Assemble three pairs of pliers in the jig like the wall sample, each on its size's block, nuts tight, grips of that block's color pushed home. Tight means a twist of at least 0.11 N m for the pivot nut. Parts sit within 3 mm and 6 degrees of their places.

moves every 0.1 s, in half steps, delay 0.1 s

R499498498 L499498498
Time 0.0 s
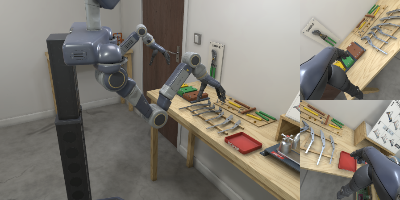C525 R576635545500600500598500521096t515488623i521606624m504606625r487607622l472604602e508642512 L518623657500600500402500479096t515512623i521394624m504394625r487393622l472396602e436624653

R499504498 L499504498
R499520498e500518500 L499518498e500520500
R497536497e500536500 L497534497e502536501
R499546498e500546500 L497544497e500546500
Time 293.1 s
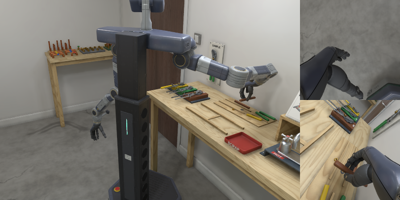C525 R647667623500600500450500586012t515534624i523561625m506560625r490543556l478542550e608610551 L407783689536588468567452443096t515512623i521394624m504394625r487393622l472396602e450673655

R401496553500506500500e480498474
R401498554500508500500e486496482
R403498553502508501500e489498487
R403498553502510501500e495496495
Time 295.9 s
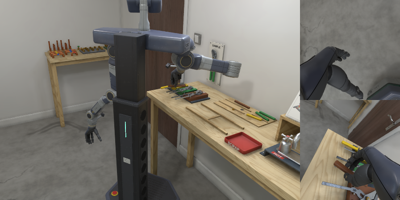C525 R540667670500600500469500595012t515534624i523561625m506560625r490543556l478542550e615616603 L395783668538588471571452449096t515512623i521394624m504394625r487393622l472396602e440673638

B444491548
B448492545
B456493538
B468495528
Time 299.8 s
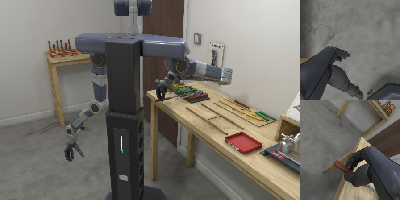C525 R523684653501600501449500586012t515534624i523561625m506560625r490543556l478542550e605621593 L377783625543588478579452461096t515512623i521394624m504394625r487393622l472396602e427673603

R539498518
R547500525
R551500526
R553498526
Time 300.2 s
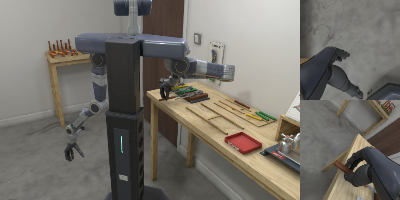C525 R533684658501600501449500586012t515534624i523561625m506560625r490543556l478542550e608614590 L377783625543588478579452461096t515512623i521394624m504394625r487393622l472396602e427673603

R553498526
R548500523e507462498
R539500518e503466503
R522498510e502484501
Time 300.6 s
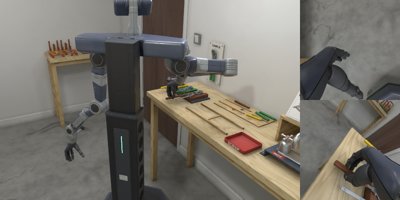C525 R542684663501600501449500586012t515534624i523561625m506560625r490543556l478542550e609606589 L377783625543588478579452461096t515512623i521394624m504394625r487393622l472396602e426672603

Re500498500
R501498498
hold
Rt500509498i499496500m500495498
Rt500503499i500499500m500498499
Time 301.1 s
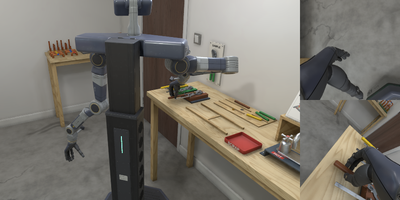C525 R544684664501600501449500586012t515534624i523561625m506560625r490543556l478542550e609606589 L377783625542588478579452461096t515512623i521394624m504394625r487393622l472396602e427673603

Rt500499500i500501500m500501500
Rt500498500i500502499m500502500
Rt500497500i500504500m500503500
Rt500497500m500503500
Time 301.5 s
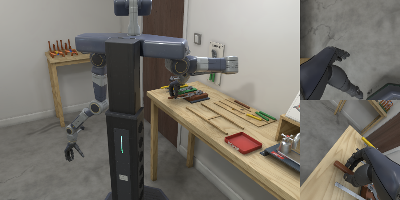C525 R544684664501600501449500586016t515531625i523563625m506562626r490543556l478542550e609606589 L377783625542588478579452461096t515512623i521394624m504394625r487393622l472396602e427673603

Rt500497500i500502500m500503500r500499501l500499501
Ri500499500r500499502l501497503
R495500497500502500500i500499500r500498506l500499504
R468500481500504500500r500499504l500499503
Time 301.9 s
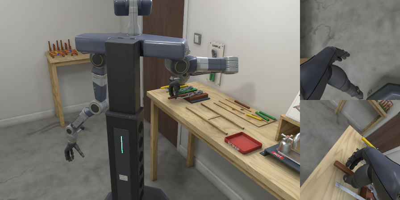C525 R544684664501600501449500586021t515529625i523565625m506565626r490542557l478540552e609607589 L377783625542588478579452461096t515512623i521394624m504394625r487393622l472396602e427673603

R439500465498506501500i500501500r500499507l500500506
R430498461498508501500
R437498465499508502500t500505500i500497500m500495500r500499505l501500504
R463500476t500506500m500494500l501500502
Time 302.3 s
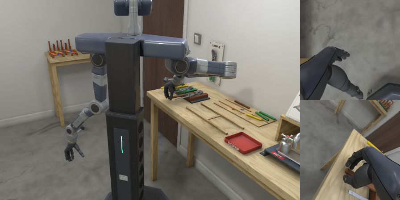C525 R532684657500600500453500588022t515529625i523565625m506565626r490541565l478539558e607618590 L377783625542588478579452461096t515512623i521394624m504394625r487393622l472396602e427673603

R491500485t500506500i500496500m500494500r500500501
R504502491t500506500i500496500m500494500
R504502491t500505500i500496501m500494500
R503500495t500505499i500496500m500494499
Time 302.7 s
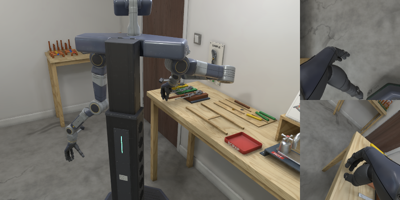C525 R530684655500600500454500589008t515536625i523560625m506557626r490540566l479539560e607619589 L377783625543588478579452461096t515512623i521394624m504394625r487393622l472396602e427673603

Rt500505500i500494500m500494500
R506500502t500505500i500493500m500496500
R508500502i500494500
R510500503t500505498i500497498m500497498
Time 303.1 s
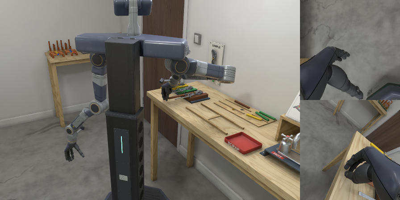C525 R531684655500600500454500589000t515541625i524553626m506551626r490540566l479539560e607618588 L377783625543588478579452461096t515512623i521394624m504394625r487393622l472396602e427673603

R512500503t501514495i499494497m499493496r500500498l500500498
R515500506t502519492i498492496m499491495r500500497l500500497
R517500507t501512496i499495498m499494497r500500497l501500497e504482499
R524500511t500503499i499499500m500498499r500500497l501501497e504480499
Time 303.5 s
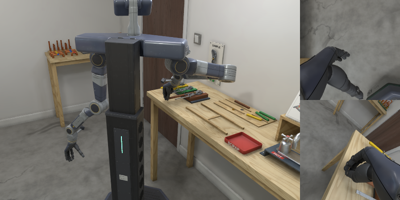C525 R532684656499600500454500589000t515545624i524551625m507551625r490540564l479539557e608616588 L377783625543588478579452461096t515512623i521394624m504394625r487393622l472396602e427673603

R529500514r500500497e505482497
R537502516r500500497l500500498e505482495
R544504520r500501498l500500498
R550504523i500498499m498496498l500500499
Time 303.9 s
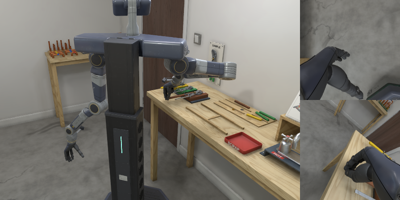C525 R533684656498600499452500588000t515544624i523552626m508553626r490540561l479540555e609613587 L376783625543588478579452461096t515512623i521394624m504394625r487393622l472396602e427673603

R553504526
R554506531l500500501
R558506532
hold
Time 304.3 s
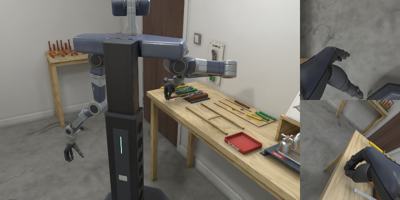C525 R534684656496600498451499587000t515544624i524552625m509555627r490541560l479540554e609611587 L376783625543588478579452461096t515512623i521394624m504394625r487393622l472396602e427673602

R557508534
hold
hold
R539506525
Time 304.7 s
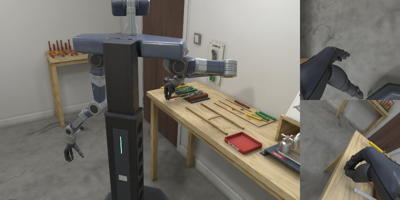C525 R534683655496600498451499587000t515544624i524552625m509556628r490541560l479540555e609611587 L376783625543588478578452461096t515512623i521394624m504394625r487393622l472396602e427673602

R523506516
R508504510
R497502503
R490500497
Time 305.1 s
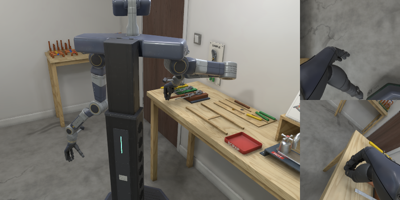C525 R533684656499600500453500588000t515544624i524552625m507553626r490541560l479540555e608616588 L377783625543588478579452461096t515512623i521394624m504394625r487393622l472396602e427673603

R486496492
R487476493
R493454494e504470509
R497440497e508456508
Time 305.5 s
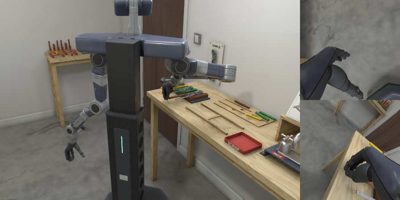C525 R531679655500600500454500589000t515544624i524552625m506552626r490541560l479540555e608615589 L377783625542588478579452461096t515512623i521394624m504394625r487393622l472396602e427673603

R499442498e504460507
R499464498e503476503
R501488498e502490501
hold
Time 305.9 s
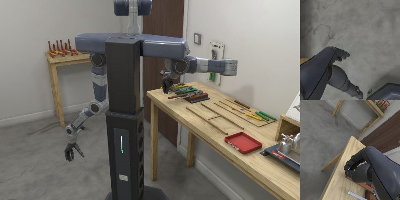C525 R530671655500600500454500589000t515544624i524552625m506552626r490541560l479540555e609609590 L377783625543588478579452461096t515512623i521394624m504394625r487393622l472396602e427673603

hold
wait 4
Rt501502499i500501500
Rt500490502i501513503m499492492r500500501
Rt500474504i499528504m499485474r500500502l500500501
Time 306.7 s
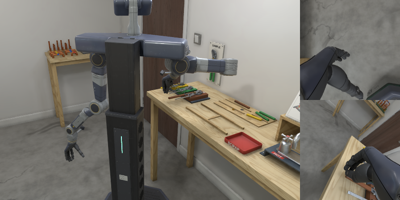C525 R530671655500600500454500589000t515542624i524555626m506551625r490541560l479540555e609609590 L377783625543588478579452461096t515512623i521394624m504394625r487393622l472396602e427673603

Rt498454501i494543501m500489458r500499503l500500502
Rt501461499i492534498m501499460r500498503l501498503
Rt501470496i493525495m501504477r500499503l501498503
Rt501483496i495513496l500499502
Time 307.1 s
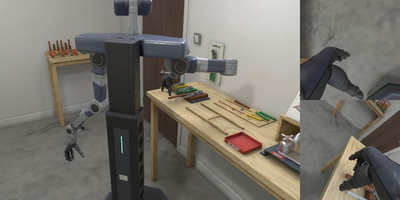C525 R530671655500600500454500589058t515497626i517598626m506542578r490539564l479538558e609609590 L377783625543588478579452461096t515512623i521394624m504394625r487393622l472396602e427673603

Rm500502496r500500502
Ri499503499r500501501l500501501
hold
R515498500500506500500
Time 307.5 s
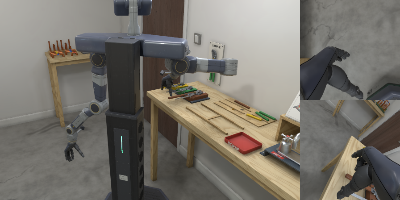C525 R530671655500600500454500589072t515487623i515605624m506543574r490540566l479539559e609609590 L377783625543588478579452461096t515512623i521394624m504394625r487393622l472396602e427673603

R540492504500514500500
R570490508501528498500t500508502i500492502
R593496510500544500500t500512502i500489502e508500444
R603498511500558500500t500513501i500489501e507510444
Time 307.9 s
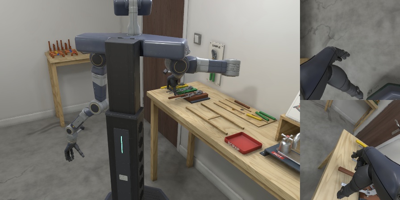C525 R544670657500600500473500596062t515494624i515598626m506544574r490541566l479539559e611608580 L377783625543588478579452461096t515512623i521394624m504394625r487393622l472396602e427673603

R607498510500568500500t500511498i500489495e503518451
R606500507500574500500t500509493i500490491e500524463
R604500505501576498500t500511486i500487482e498522477
R601498500501576498500t501511484i501489486
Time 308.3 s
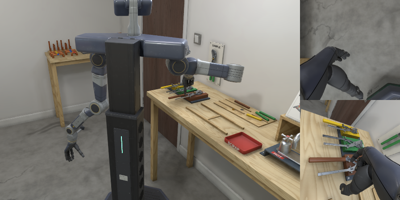C525 R567670658499600500526500596040t515509618i515583616m506544574r490541566l479539559e611612571 L377783625542588478579452461096t515512623i521394624m504394625r487393622l472396602e427673603

R598498497501576498500t501511488i501490491
R595500494499576498500t501513494i501490498e496518509
R591500491498578499500t500506498i501497499m500500499e497510518
R590500489500578500500t500502499i500498500m501500500
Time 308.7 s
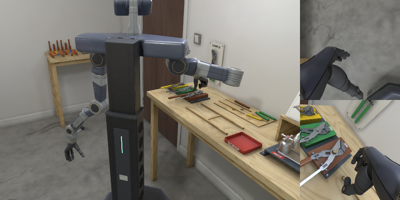C525 R589670657499600500575501566020t516522607i517570607m506544574r490541566l479539559e610616572 L377783625542588478579452461096t515512623i521394624m504394625r487393622l472396602e427673603

R589500484501576498500t500500499i500498500m501500500
R588498480499576498500t500501500m500500501e496510522
R589498476498576499500e496506522
R590498472500576500500t501505499i501495498m499500499e497504520
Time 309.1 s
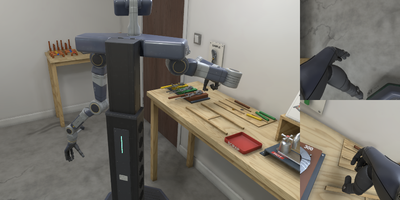C525 R608670653499600500599501514018t516523606i517569607m506543575r490541566l479539559e609619575 L377783625543588478579452461096t515512623i521394624m504394625r487393622l472396602e427673603

R592500466501576498500t501513496i502487495m500500497r500500497l500500498
R591498460499576498500t500502500i500498500m500500499r499500500l501500500
R593500454498574499500t500498501i499504502m500500501l500500501e497504512
R591504445500570500500r500500502e500496506
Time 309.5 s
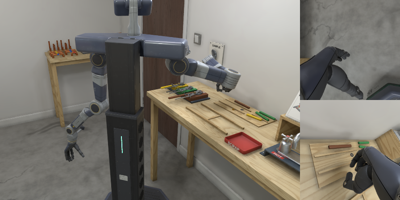C525 R629670644499600500591501458011t517528605i518564606m506543573r490540565l479539559e608621578 L377783625543588478579452461096t515512623i521394624m504394625r487393622l472396602e427673603

R588510441501566498500
R580522438500556500500
R569540442500542500500
R552552454499526498500
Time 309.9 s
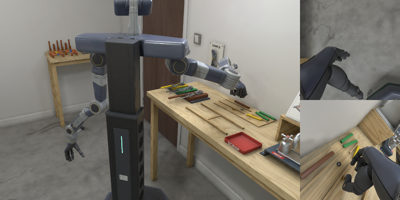C525 R646676632499600500565501424015t517526606i517568608m506543574r490541566l479539560e608623577 L377783625542588478579452461096t515512623i521394624m504394625r487393622l472396602e427673603

R526554472
R509538488e497510497
R501516496
hold
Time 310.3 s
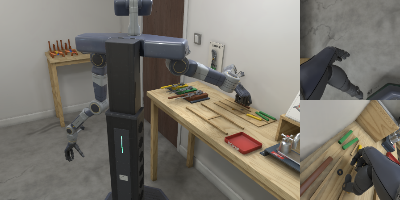C525 R650684628500600499562500421015t517526606i517568608m506543574r490541566l479539560e607625576 L377783625542588478579452461096t515512623i521394624m504394625r487393622l472396602e427673603

hold
R499498498
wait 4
R498500499
R501518504502500501500
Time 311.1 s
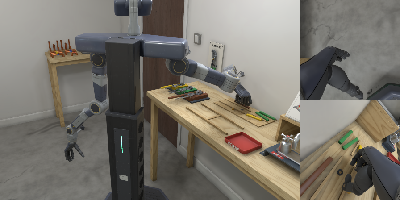C525 R650685628500600500562500421015t517526606i517568608m506543574r490541566l479539560e607625576 L377783625542588478579452461096t515512623i521394624m504394625r487393622l472396602e427673603

R506538510
R504544509
R501538504
R501522498
